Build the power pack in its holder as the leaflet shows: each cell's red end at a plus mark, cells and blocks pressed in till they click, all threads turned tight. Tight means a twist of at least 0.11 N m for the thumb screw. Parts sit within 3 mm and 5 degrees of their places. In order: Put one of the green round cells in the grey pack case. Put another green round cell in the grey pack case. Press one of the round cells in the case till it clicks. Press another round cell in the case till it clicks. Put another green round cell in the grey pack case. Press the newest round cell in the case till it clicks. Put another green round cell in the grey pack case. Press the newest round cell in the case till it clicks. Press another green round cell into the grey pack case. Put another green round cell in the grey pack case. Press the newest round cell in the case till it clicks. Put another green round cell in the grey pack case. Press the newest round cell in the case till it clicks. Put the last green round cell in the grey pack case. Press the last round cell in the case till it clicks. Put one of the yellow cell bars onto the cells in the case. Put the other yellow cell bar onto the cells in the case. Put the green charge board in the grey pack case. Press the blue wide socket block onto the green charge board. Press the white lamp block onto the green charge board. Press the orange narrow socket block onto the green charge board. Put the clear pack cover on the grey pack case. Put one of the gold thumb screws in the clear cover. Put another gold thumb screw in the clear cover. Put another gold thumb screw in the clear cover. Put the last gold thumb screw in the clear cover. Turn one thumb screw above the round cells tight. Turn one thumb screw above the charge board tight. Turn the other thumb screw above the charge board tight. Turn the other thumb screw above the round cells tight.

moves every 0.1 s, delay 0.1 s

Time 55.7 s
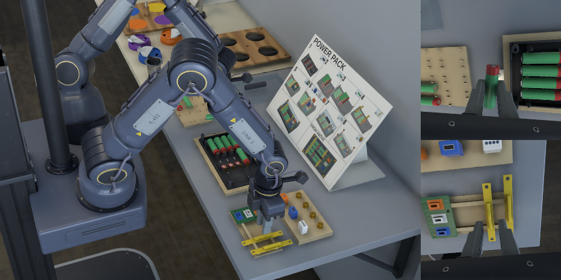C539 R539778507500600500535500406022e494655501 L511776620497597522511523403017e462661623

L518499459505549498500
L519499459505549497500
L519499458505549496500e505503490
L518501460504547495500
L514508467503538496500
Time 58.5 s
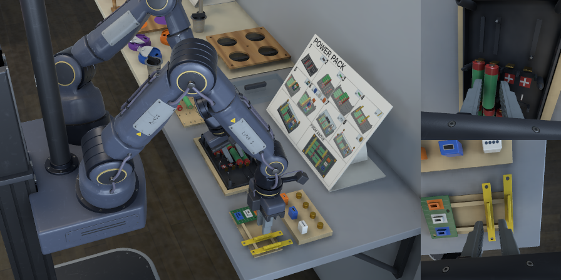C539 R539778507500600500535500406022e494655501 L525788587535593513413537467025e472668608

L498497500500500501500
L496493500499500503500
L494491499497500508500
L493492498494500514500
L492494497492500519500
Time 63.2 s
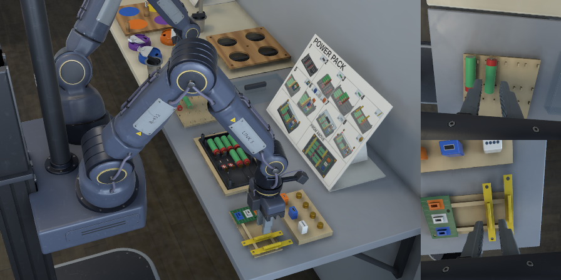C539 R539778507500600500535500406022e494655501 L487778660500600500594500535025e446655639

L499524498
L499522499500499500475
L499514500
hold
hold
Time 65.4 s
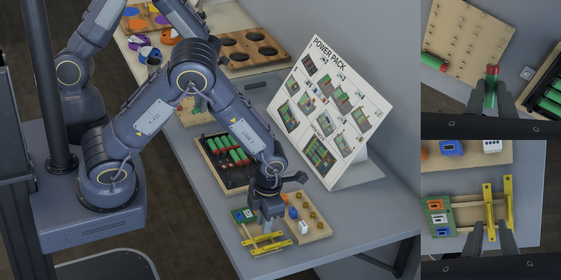C539 R539778507500600500535500406022e494655501 L499776629490599513559516421017e455656628

L519499463505548501500
L520499461506549500500
L519499461506548499500
L519499461505549498500
L520499461505548497500e506503488
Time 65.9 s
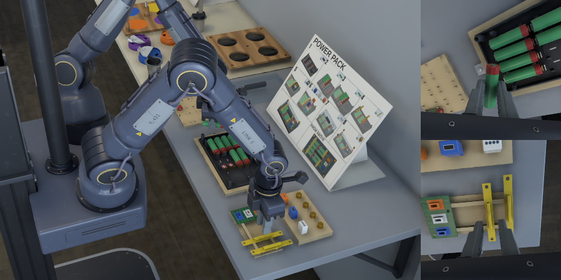C539 R539778507500600500535500406022e494655501 L509775609506596526477527406017e461658616

L520500459505549496500
L519501460504547496500
L515508466503539496500
L511516476501528497500
L505521487500515498500
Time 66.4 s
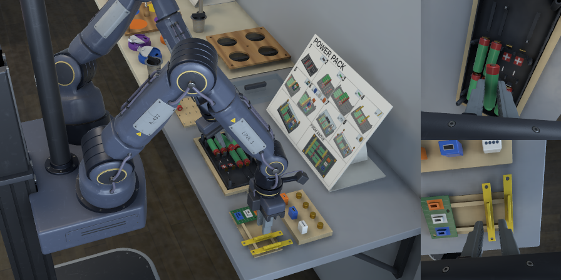C539 R539778507500600500535500406022e494655501 L519777589531593518418536456017e464660610

L501519497
L499512500
hold
hold
hold
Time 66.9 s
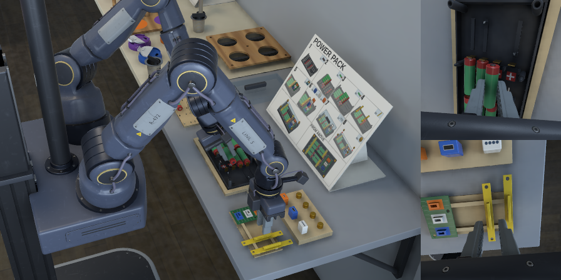C539 R539778507500600500535500406022e494655501 L520785585535593513413537467017e468664606

hold
hold
L499499502
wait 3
L498503500
L498506500
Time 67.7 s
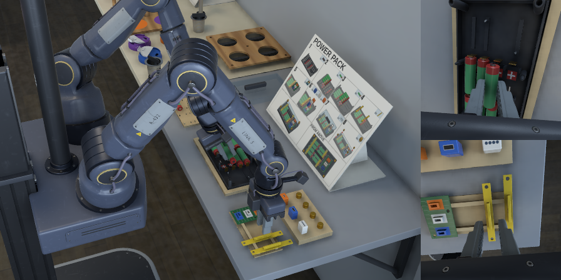C539 R539778507500600500535500406022e494655501 L520785586535593513413537467017e468664606

L499508501
L500508501500501500510
L499505501500501500508
hold
hold
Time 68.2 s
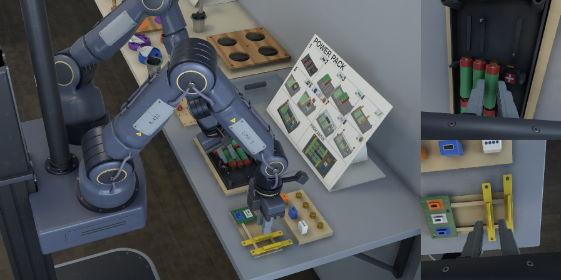C539 R539778507500600500535500406022e494655501 L520788586535593513413537468022e470666604

hold
L498497500
L496494500499500503500
L494492499497499508500
L493493498494499514500
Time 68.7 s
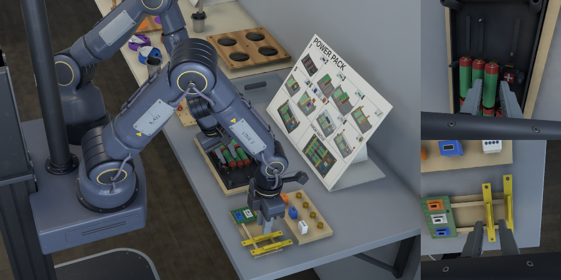C539 R539778507500600500535500406022e494655501 L520787585534593513412536468025e469665606

L492494497492500519500
L492495497492501520500
L493499498493501516500
L494503498495500511500
L496506499
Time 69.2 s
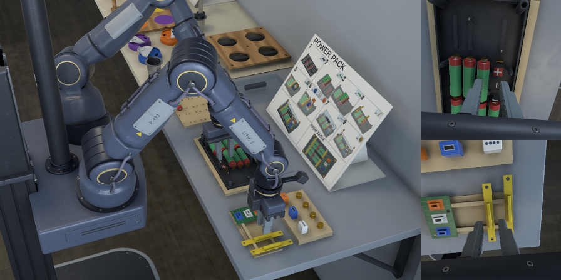C539 R539778507500600500535500406022e494655501 L516784584505600502406506465025e473672624

L497509500499500502500
L499508500
hold
hold
L499496500
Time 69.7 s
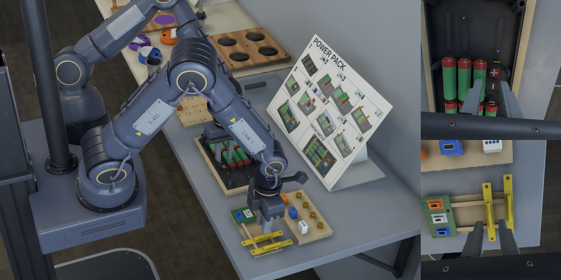C539 R539778507500600500535500406022e494655501 L516786584500600500406500465025e475675625

L498485502
L493475512
L485472526
L476482542
L470494554
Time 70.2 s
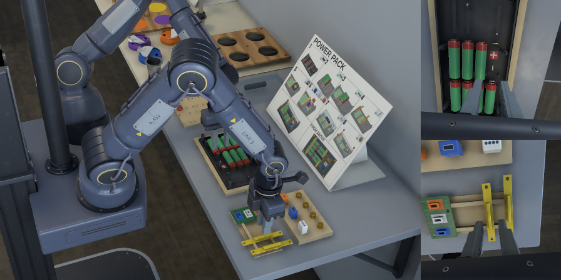C539 R539778507500600500535500406022e494655501 L512777591500600500406500465025e468669630

L468501559
L467501560
L467501559
L466501561
L466501560
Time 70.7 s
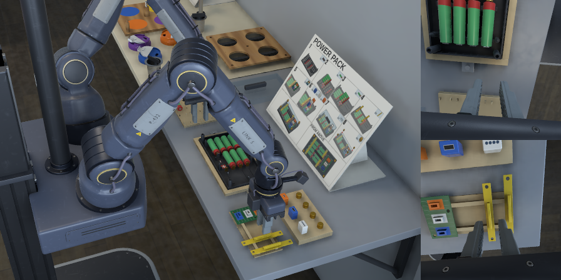C539 R539778507500600500535500406022e494655501 L495777625500600499406500465025e446661649

L467501558e462497523
L468502558
L470502554
L477501542
L484500528
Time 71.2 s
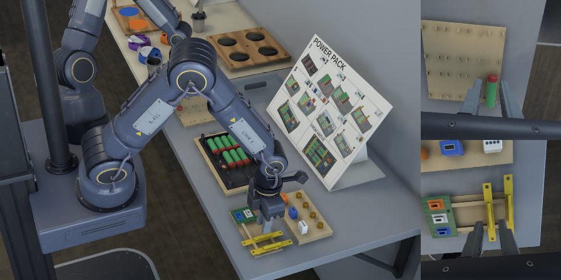C539 R539778507500600500535500406022e494655501 L481778652500600499406500465025e431660658

L492499513
hold
hold
hold
hold
hold
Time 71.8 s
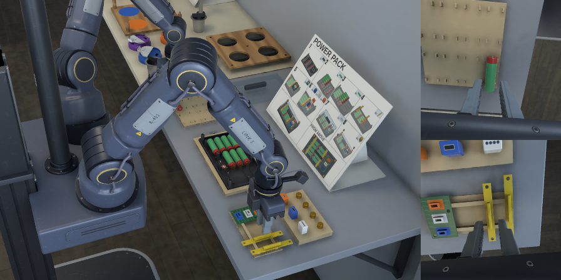C539 R539778507500600500535500406022e494655501 L478778657500600500406500465025e427660659

L500500498
hold
hold
hold
L499505499
L499511499
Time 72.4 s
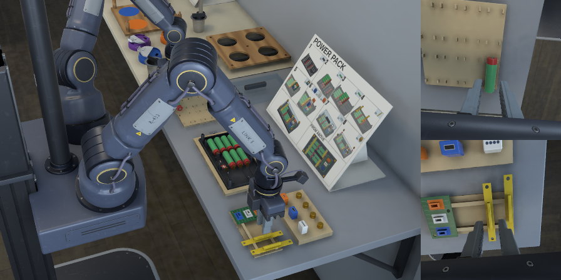C539 R539778507500600500535500406022e494655501 L478778657500600500406500465025e427660659

L500517499
L500520499
L500519499
L499514500500500500475
L499507500
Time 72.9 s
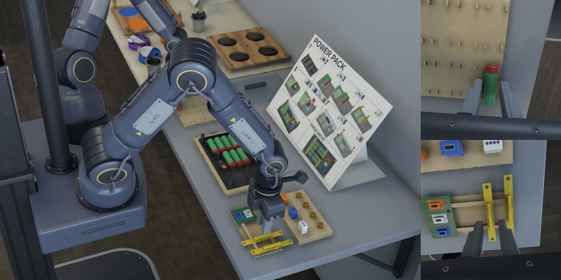C539 R539778507500600500535500406022e494655501 L479787656500600500406500465025e433664662

hold
hold
hold
hold
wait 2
L499490500
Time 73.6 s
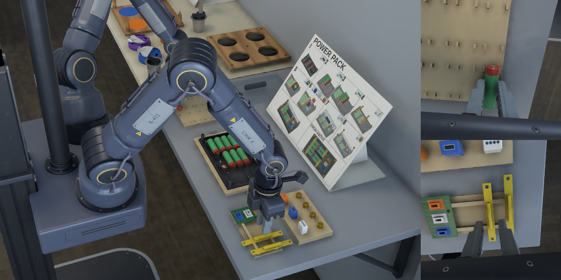C539 R539778507500600500535500406022e494655501 L478789656500600500406500465017e434665662

L500479498
L504470491501500498500
L509469480501500497500
L518478464502500495500
L526490450503500493500
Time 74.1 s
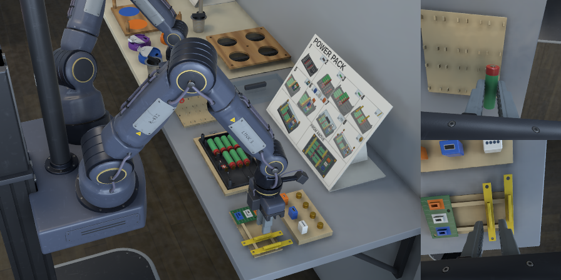C539 R539778507500600500535500406022e494655501 L481777651503600501406503465017e429659658

L531498442503500492500
L531499440503500492500
L529499441503500492500e535499471
L529499441503500491500e536500466
L530499442503500491500e535501462
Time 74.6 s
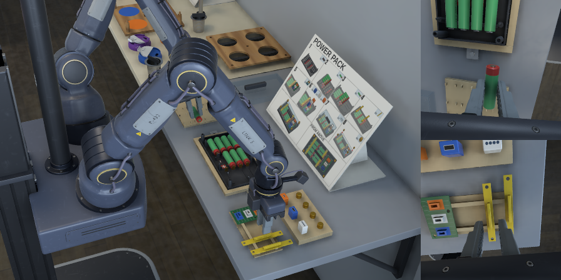C539 R539778507500600500535500406022e494655501 L496776621517598507408518466017e444656644

L530499441503500491500
L530499441503500491500
L529500444503500491500
L524507452502500493500
L517515464502500495500
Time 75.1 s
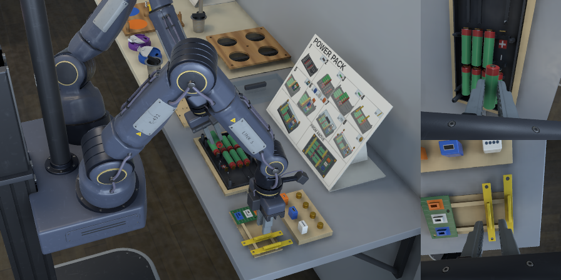C539 R539778507500600500535500406022e494655501 L512776590532594512412534467017e460658621

L509521482501500497500
L502521494
L499513501
hold
hold
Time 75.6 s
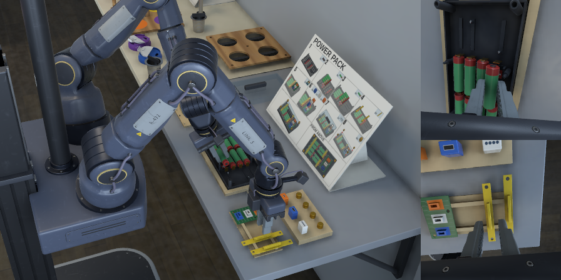C539 R539778507500600500535500406022e494655501 L515785583535593513413537468017e469664609

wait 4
L499499502
hold
hold
hold
L499503500
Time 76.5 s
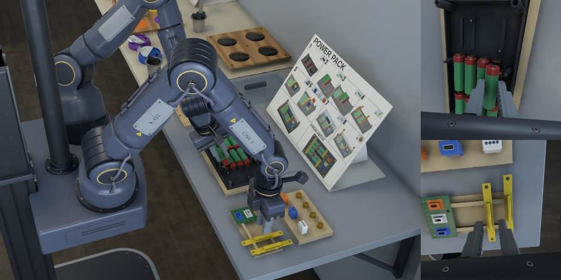C539 R539778507500600500535500406022e494655501 L515785584535593513413537468017e469664609

L499507500
L499508500
L499507500500500500510
L498504500500500500508
hold
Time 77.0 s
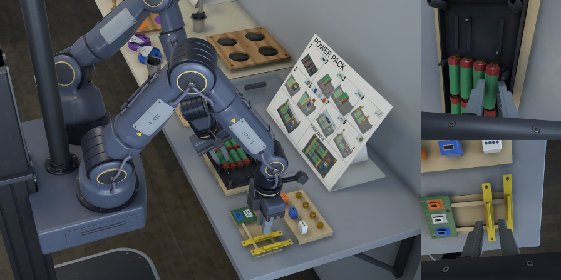C539 R539778507500600500535500406022e494655501 L515788583535593513413537468017e470666608

L499502501
L500501502
L498497501
L496494500499499502500
L494492499496499508500
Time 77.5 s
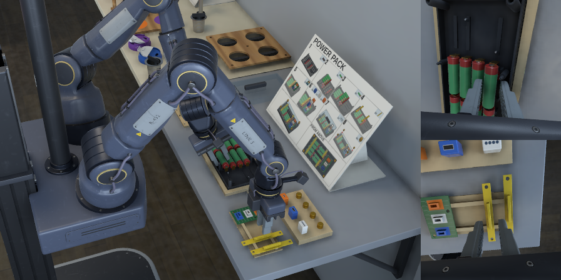C539 R539778507500600500535500406022e494655501 L515787583535593513413537468025e470666607

L493493499494500515500
L492494498492500519500
L492495497492500520500
L493498498493501516500
L495502498495501511500
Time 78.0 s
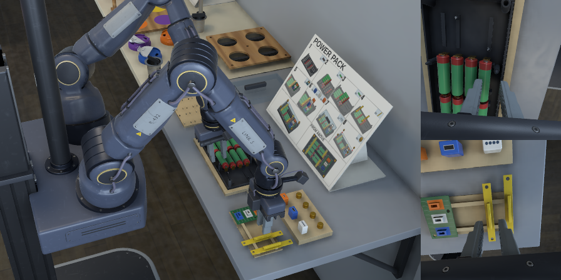C539 R539778507500600500535500406022e494655501 L511784582507600503407508464025e472670623

L496507499
L498510499
L498509500
hold
hold
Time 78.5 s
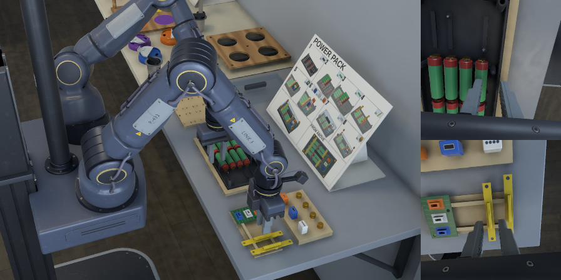C539 R539778507500600500535500406022e494655501 L511786582501600500406501465025e474674626

R499509501 L498497500
R499518501 L499488501500499501511
R499522501499500500500 L502476509500496500500
R499520501499500500478 L504471520500491500500
R498513501 L509478538500482500500
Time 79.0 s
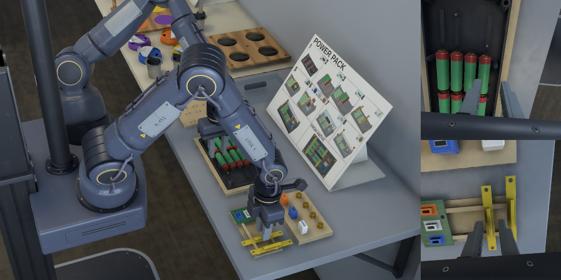C539 R539786507500600499535500406022e498659502 L511779584500600500408501461034e471672628

L514490552499475500500e486499526
L516496560500472500500e488503527
L516498562500471500500
L516499560500472500500
L517499563500471500500
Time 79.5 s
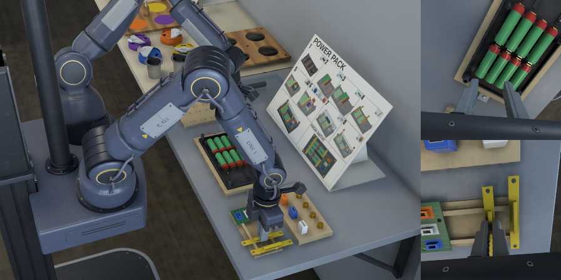C539 R539788508500600499535499406004e501661503 L520775612500600500434500425036e464670640

L516498563501471500500
L516498561501471500500
L516498561500471500500
L517499561500471499500
L516499560500471499500
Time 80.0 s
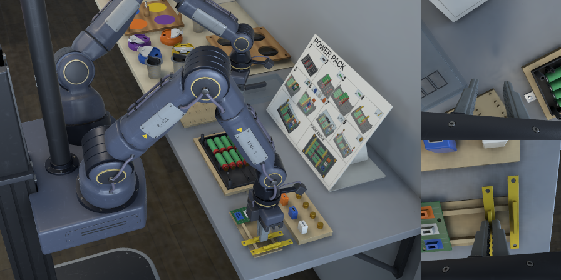C539 R539788508500600499535499406004e501661503 L530775644499600499482499402036e462674648

L516498559501472500500
L515498558501473500500
L514499552500476500500
L510499538500482499500
L506499523501489499500
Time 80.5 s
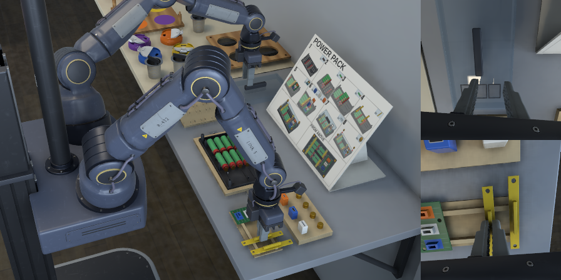C539 R539788508500600499535499406004e501661503 L538774673499600499528499404036e467686654

L503498511501494500500
L500499503
hold
hold
hold
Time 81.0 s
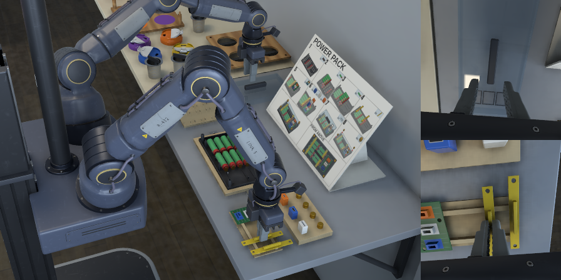C539 R539788508500600499535499406004e501661503 L540774677500600500536500407036e469690654

hold
hold
L500499498
hold
L499499499
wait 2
R499491500
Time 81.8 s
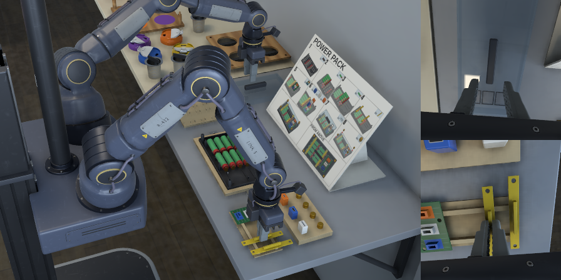C539 R539788508500600499535499406004e501661503 L540774677500600500536500407036e469690654

R499482501
R497471507
R495467516
R490476533
R486489549
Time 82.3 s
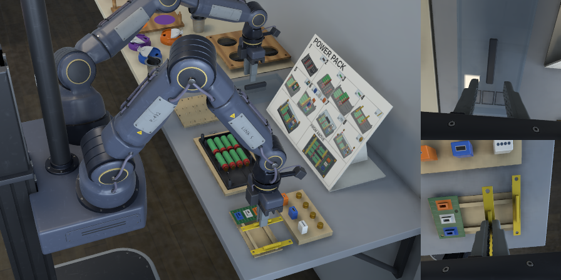C539 R538776512500600499535499406004e493655503 L540774677500600500536500407036e469690654

R484498558
R483499561
R482500561
R482500560
R483500559
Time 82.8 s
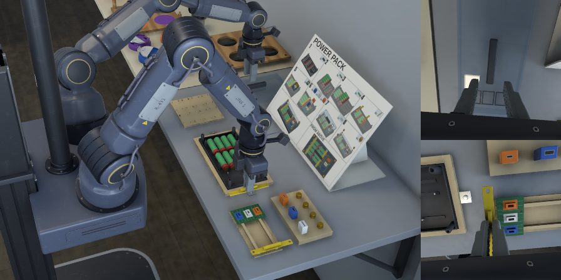C539 R530775543500600499535499406004e491653518 L540774677500600500536500407036e469690654

R483500561
R484500560
R483499560
R484499558
R483500560
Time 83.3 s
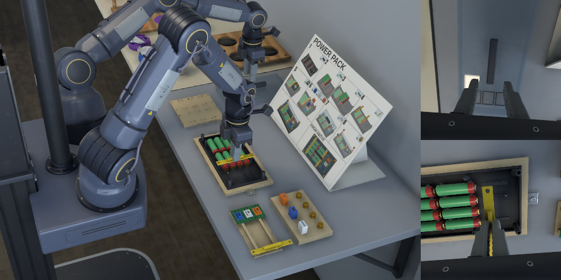C539 R523775575500600499535499406004e488655537 L540774677500600500536500407036e469690654

R483500560
R483501559
R486505550
R489510538
R493515523
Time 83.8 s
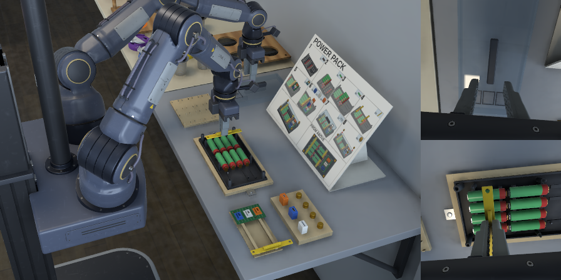C539 R515777604500600499535499406004e484663556 L540774677500600500536500407036e469690654

R497516508
R500511499
hold
hold
hold
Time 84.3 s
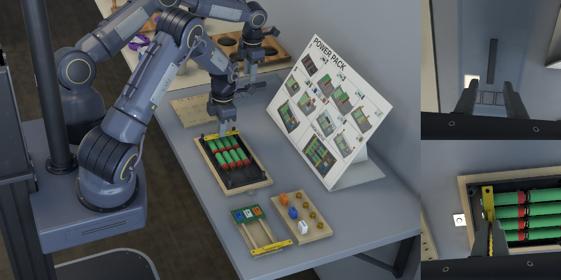C539 R514782608500600499535499406004e485668562 L540774677500600500536500407036e469690654

hold
hold
R500499498
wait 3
R499500499
R498501498
R498505498
R499508499
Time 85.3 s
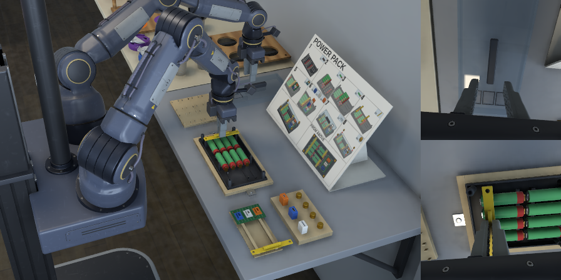C539 R514783608500600499535499406004e485668562 L540774677500600500536500407036e469690654

R500506499
hold
hold
R499501499500500499518
hold
